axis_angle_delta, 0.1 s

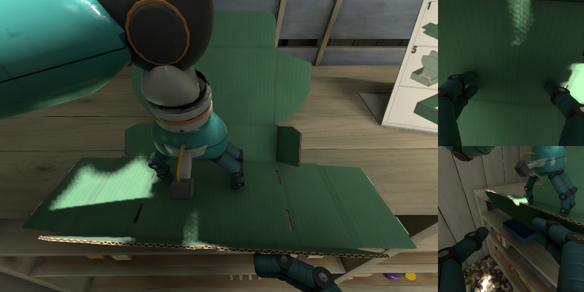R 210 -28 821, 59 79 -15, 80 -60 0, 65, tips 0 -42 146, 12 39 147, -12 41 147. L 383 31 800, 20 -3 -98, 5 100 -2, 101, tips 0 59 145, 12 -59 146, -12 -58 146. Base. Head 0 42. Camera 190 0 1043, 74 0 -67, 0 -100 0

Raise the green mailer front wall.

right position: 3.0 -0.1 1.4; rotation: -0.84 0.55 0.01 4.5; gripper: 6.6; thumb: 0.0 0.0 0.0; index: 0.0 0.3 0.0; middle: 0.0 0.0 0.0
left position: -0.1 0.0 -1.1; rotation: -0.39 0.64 -0.66 0.5; gripper: 8.6; thumb: 0.0 -1.0 0.1; index: 0.0 0.2 0.1; middle: 0.0 0.0 0.0
base: 0.0 0.0 0.0
